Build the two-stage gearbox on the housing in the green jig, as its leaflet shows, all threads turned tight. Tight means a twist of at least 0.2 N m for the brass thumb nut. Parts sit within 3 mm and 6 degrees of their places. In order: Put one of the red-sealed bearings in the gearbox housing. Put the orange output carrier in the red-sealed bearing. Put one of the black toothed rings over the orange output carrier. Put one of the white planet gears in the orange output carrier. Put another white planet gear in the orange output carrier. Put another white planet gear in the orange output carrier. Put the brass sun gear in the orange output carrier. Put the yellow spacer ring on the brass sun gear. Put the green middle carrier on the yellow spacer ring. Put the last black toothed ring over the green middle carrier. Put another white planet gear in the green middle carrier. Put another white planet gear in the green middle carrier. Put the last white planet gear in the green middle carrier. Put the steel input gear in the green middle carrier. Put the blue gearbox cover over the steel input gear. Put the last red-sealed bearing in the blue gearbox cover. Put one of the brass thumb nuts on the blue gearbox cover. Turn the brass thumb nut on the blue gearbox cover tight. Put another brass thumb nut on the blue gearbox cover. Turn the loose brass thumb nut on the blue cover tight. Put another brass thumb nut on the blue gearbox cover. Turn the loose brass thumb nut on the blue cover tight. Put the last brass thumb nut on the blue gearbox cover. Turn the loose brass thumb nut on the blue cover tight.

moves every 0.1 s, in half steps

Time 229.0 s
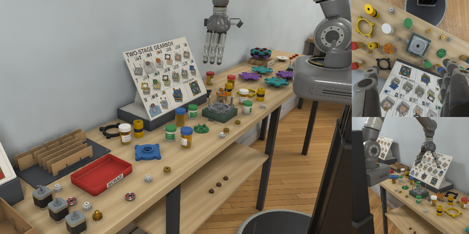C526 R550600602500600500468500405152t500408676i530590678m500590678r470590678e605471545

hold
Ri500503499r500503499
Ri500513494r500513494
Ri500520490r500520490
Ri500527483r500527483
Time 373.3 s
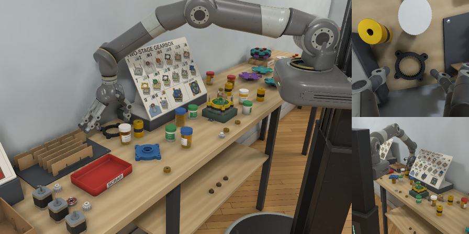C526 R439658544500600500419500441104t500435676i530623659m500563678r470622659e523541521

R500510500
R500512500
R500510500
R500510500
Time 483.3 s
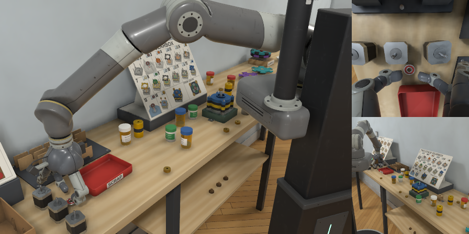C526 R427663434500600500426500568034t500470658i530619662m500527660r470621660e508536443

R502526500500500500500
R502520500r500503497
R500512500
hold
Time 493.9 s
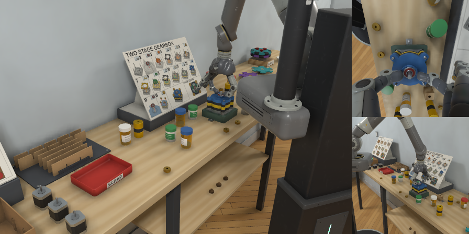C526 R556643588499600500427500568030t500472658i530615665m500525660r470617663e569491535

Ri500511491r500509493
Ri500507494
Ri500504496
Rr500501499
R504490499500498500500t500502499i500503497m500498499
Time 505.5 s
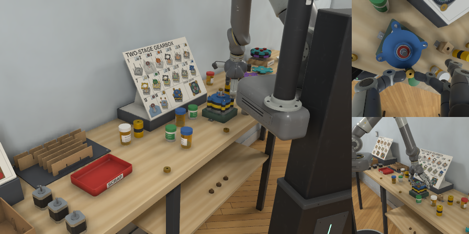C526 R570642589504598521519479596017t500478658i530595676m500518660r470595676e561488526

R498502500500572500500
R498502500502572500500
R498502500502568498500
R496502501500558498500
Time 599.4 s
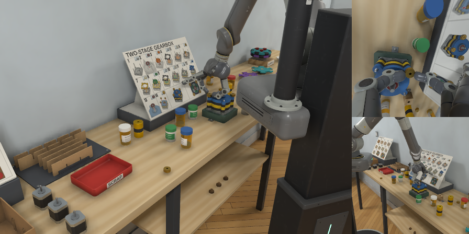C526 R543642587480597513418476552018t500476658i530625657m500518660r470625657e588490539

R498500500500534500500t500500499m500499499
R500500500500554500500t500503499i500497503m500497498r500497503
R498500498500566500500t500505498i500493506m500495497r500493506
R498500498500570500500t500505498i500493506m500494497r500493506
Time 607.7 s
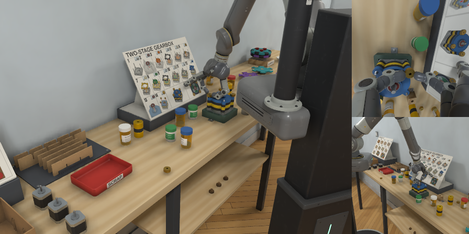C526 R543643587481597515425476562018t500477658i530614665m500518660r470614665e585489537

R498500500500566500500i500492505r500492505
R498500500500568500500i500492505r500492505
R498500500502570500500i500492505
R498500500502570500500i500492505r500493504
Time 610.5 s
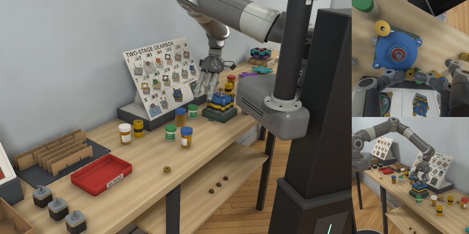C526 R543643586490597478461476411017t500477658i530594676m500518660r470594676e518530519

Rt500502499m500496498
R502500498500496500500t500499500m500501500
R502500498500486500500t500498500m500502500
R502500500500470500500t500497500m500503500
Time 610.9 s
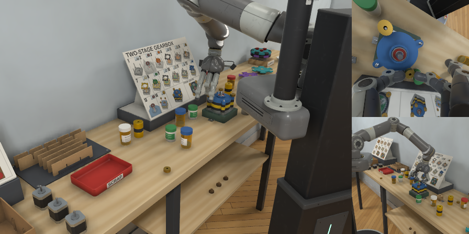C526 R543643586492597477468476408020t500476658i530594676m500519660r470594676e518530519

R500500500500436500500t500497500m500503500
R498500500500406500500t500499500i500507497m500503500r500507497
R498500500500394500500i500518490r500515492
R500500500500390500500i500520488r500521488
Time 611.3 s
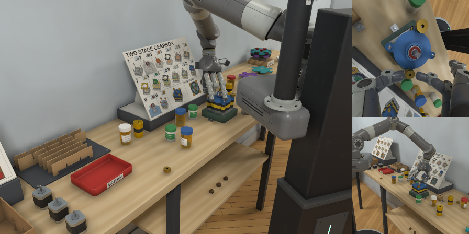C526 R544643586509597478536476410024t500474658i530606670m500522661r470604671e520526519

R500498498500390500500t500501500i500518488r500519488
R498498498502392498500i500512491r500515490
R498500498502392498500i500509493r500509493e495468464
R500500498500392500500
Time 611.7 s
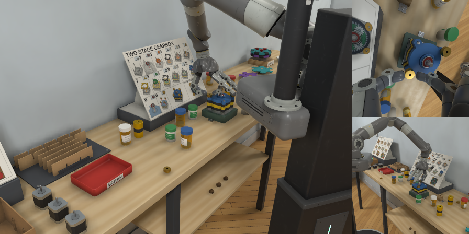C526 R544643586523597492592476468024t500475658i530622659m500523661r470623659e520519513

R500500498500392500500
R502498500502392500500r500501499
R502498498502392500500i500501499
R502498498502392500500
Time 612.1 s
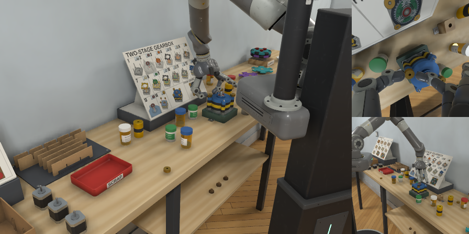C526 R544643587521597512585476547024t500475658i530624658m500523661r470624658e526506510

R502500498500392500500
R502500500500394500500
R502498500500406500500
R502498500500416502500
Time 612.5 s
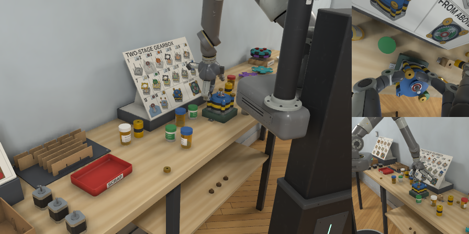C526 R543643587507597523527476593024t500475658i530624657m500523661r470624658e542494516

R502500500500422502500
R504500499500426502500
R502500500498430500500
R502500502498432500500
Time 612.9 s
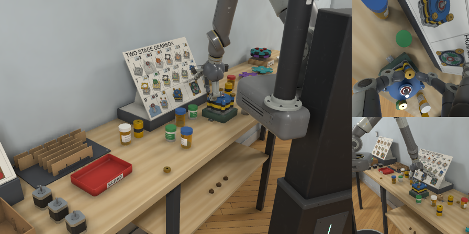C526 R543643587494597524471476593024t500475658i530624657m500523661r470624658e560488526

R502500502498432502500
R504500499498432502500
R504500501498432502500
R502500502498436500500
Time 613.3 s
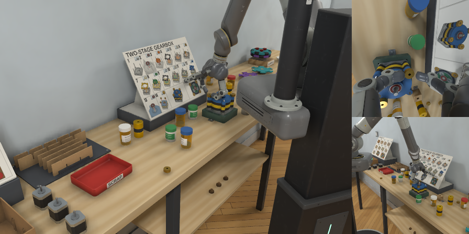C526 R543643587484597518432475569024t500475658i530624657m500523661r470624658e579488535

R502502502498446500500
R502502500498470502500
hold
R502502500t500500499
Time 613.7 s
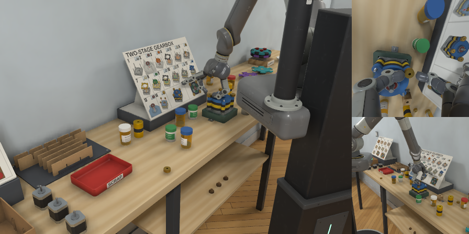C526 R543643587479597513416475549024t500475658i530624657m500523661r470624658e589490539

R502502500498502500500
hold
Rt500505500m500494499r500501499
hold
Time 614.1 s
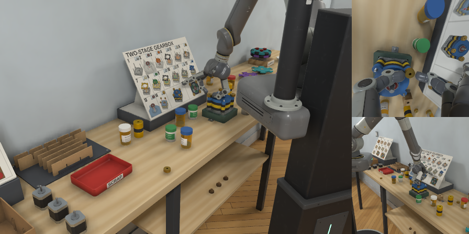C526 R543643587479597513417475550022t500476657i530624657m500521660r470624657e589490539

hold
Rt500499500m500499500
Rt500506497i500497503m500488494r500496503
R498500500t500513493i500493506m500478487r500493506
Rt500518489i500493506m500472481r500493506
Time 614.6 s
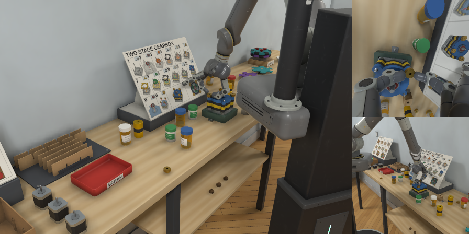C526 R543643587479597513417475550018t500477658i530623658m500518660r470622659e589490539

R498500500500502500500i500492506r500492506
R498500500500506500500t500519489i500492506m500470480r500492506
R498500500500510500500i500492506r500492505
R498500500500520500500i500492505r500492505
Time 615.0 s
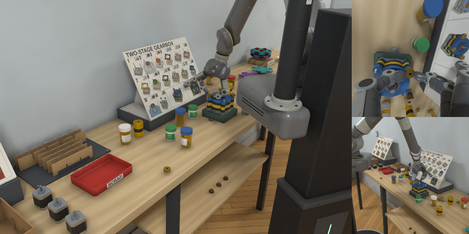C526 R543643587480597513418476552017t500477658i530613666m500518661r470613666e588490539

R498500500500540500500i500492505r500492505
R498502500500558500500i500492505r500492505
R498502498500566500500i500492504r500492505
R498502498500570500500r500491504
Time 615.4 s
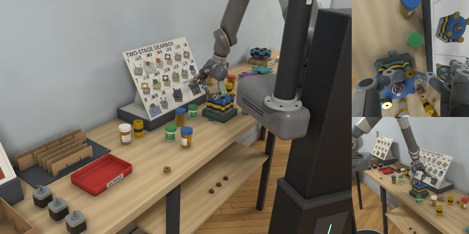C526 R543643587486597520446476580017t500477658i530602673m500518661r470602673e575488533

R498502500500572500500
R498502500502572500500i500495502r500495502
R498502500502572500500
R498502500500574500500
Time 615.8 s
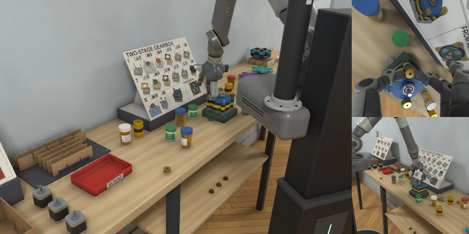C526 R544643587499597524496476597017t500477658i530596676m500518661r470595676e556489524

R498502500500578500500
R498502502502582500500
R498502502502582500500
R500502502502582500500
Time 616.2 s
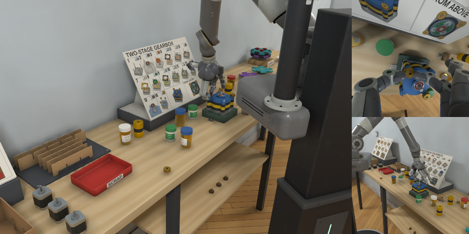C526 R544643586513597520552476582017t500477658i530595676m500518661r470594676e537496514

R500500502502582500500
R500500502502582500500
R500502502500582500500
R500502502500582500500
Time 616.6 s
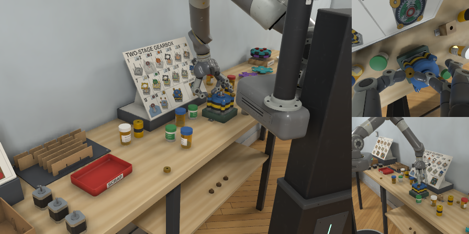C526 R544643586521597510587476543017t500477658i530595676m500518661r470594676e525507509

R500500502502582498500
R502500502502584498500
R502502502502582500500
R502502502500582500500
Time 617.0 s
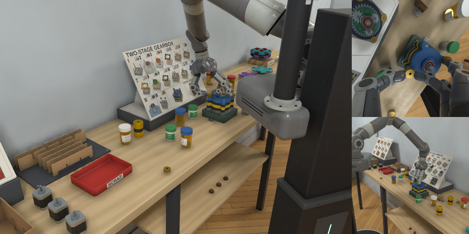C526 R543643586523597494594476476017t500477658i530595676m500518661r470594676e520517511

R504502501500584500500
R504500501502584500500
R504500499500582500500
R504500499500582500500
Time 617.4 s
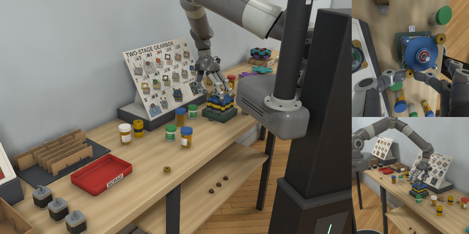C526 R543643586515597482562476425016t500478658i530595676m500518661r470594676e519524516

R504500499500584498500
R504502497500584498500
R504502497500584500500
R506502497500584500500
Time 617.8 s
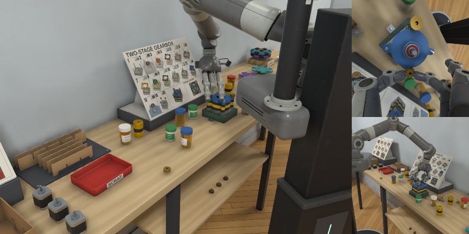C526 R543643586501597477507477403017t500478658i530595676m500518661r470594676e519528519

R506502497498572500500
R502502498498544500500
R504502497498524498500
R501502496500518498500
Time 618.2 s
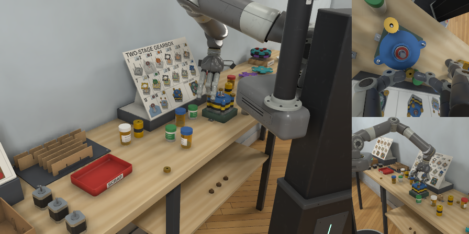C526 R543642587493597477472476407017t500478658i530595676m500518662r470594676e518530520

R501502496500516500500
R501502496498516500500
R501502496498514500500
hold
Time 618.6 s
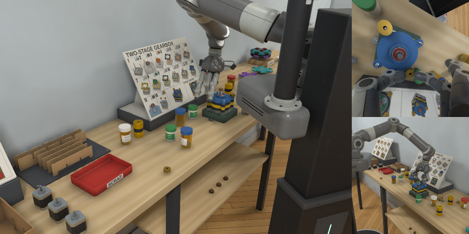C526 R543642587490597478462476411017t500478658i530595676m500518662r470594676e518530519

hold
R500500500500500500500m500470477
hold
hold
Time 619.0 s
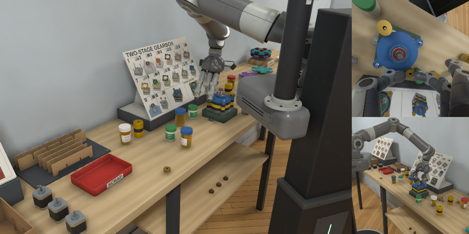C526 R543642587490597478462476410017t500478658i530595676m500518662r470594676e518531519

hold
Rt500512494m500479487
Rt500503499m500494498
Rt500499500m500501500
Rt500497500m500503500
Rt500496500m500504500
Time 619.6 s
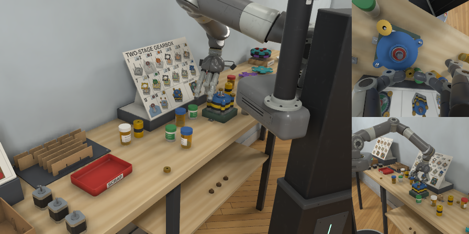C526 R543642587490597478462476411018t500477658i530595676m500519662r470594676e518530519

Rt500495500i500504498m500506500r500504498
Rt500498500i500515492m500504499r500515492
Rt500500499i500520489m500502499r500517491
Rt500501500i500519488m500500499r500516490
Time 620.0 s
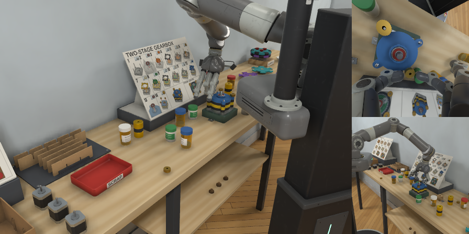C526 R543643587490597478462476411027t500473658i530608669m500524661r470607670e518531519

Ri500514489r500514490
Rt500501500i500510492r500512491
hold
Ri500504497r500505496
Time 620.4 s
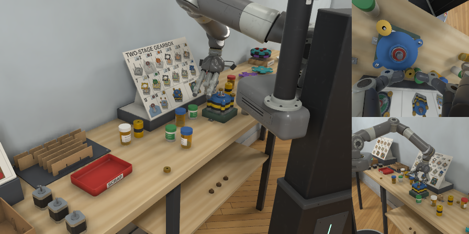C526 R543642587490597478462476411026t500474658i530623658m500523661r470622659e518531519

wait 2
Rr500501499
hold
R500498500500502500500
hold
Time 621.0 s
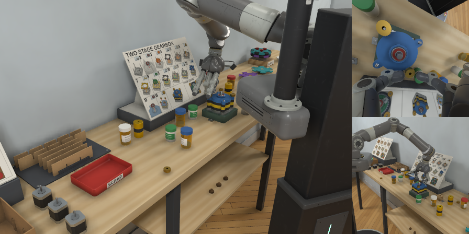C526 R543642587490597478461476411025t500474658i530625657m500523661r470624657e518531519

R500498500500502500500
hold
hold
R503486506500488502500t500499500m500501499
